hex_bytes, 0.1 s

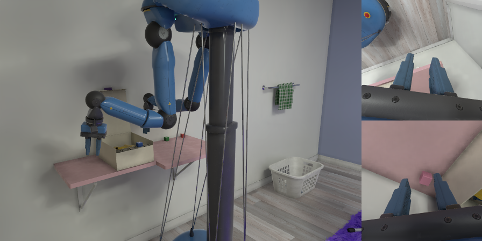R -241 429 1699, -12 99 2, -20 0 -98, 42. L -374 345 1028, -16 98 10, -98 -15 -13, 30. Base. Camera 556, 0 21 98, 100 1 0

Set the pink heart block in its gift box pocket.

7ED7F081E7E17DD71E840800800800800800800AEF800800800
